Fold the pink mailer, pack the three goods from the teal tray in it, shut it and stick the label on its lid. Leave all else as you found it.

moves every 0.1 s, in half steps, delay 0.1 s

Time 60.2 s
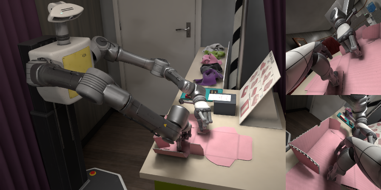C524 R530679507501600501534499594030t515519622i516583623m507547580r489543571e453586466 L558670521503581441495559580030t514482623i516417623m507453580r489457571e516636647

L527470575518494501500
L523486586519490503500t500499499
L512490595519482503500
L499494601519482503500
L485504601519488503500
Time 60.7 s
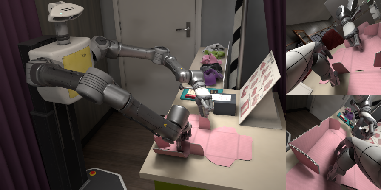C524 R530679507500600501534499594030t515519622i516583623m507547580r489543571e453586466 L563664544507589455485545588030t514481622i516417623m507453580r489457571e518621663

L478514600521494503500e478462574
L476520599521496505500e478460568
L472530587519498505500
Ri498506501 L468550569517500506500
L474550542513500504500
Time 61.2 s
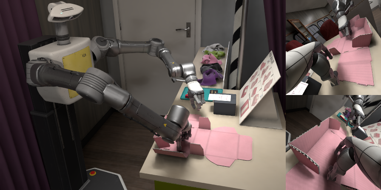C524 R530679507501600501534499594030t515519622i516582623m507547580r489543571e453586466 L557669569507595471479530593030t514481622i516417623m507453580r489457571e512613683

L486528518
hold
Rt499496503
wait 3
Ri498505502 L497500496
hold
